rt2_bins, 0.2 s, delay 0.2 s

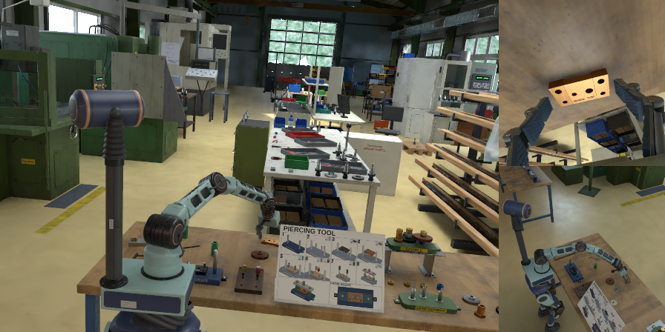R 732 -395 34, 47 -16 -87, 29 96 -2, 106. Base. Camera -1385 -309 906, 97 3 -23, 4 -100 8

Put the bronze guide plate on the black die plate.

0 128 128 127 128 128 128 60 128 128 128
